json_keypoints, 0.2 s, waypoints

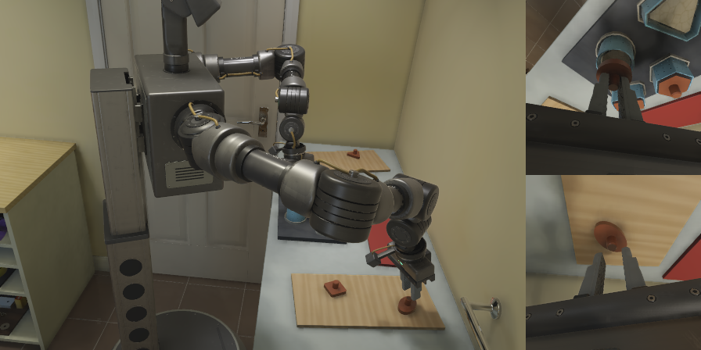R 502 -509 925, 27 1 -96, -3 100 0, 24. L 382 -95 955, 6 -27 -96, 97 23 0, 14. Base. Camera -113 -1131 1647, 30 82 -48, 95 -32 5
{"right": {"points": [469.4, -510.6, 1039.9, 503.2, -531.2, 924.4, 501.6, -487.0, 924.6]}, "left": {"points": [374.6, -62.7, 1070.6, 399.1, -90.7, 955.2, 365.6, -98.7, 955.1]}, "base": [0.0, 0.0, 0.000]}

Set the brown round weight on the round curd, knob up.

{"right": {"points": [469.2, -509.0, 1028.3, 502.5, -530.8, 913.0, 501.5, -486.6, 912.8]}, "left": {"points": [374.6, -63.0, 1059.8, 398.0, -91.3, 944.5, 366.8, -98.8, 944.5]}}
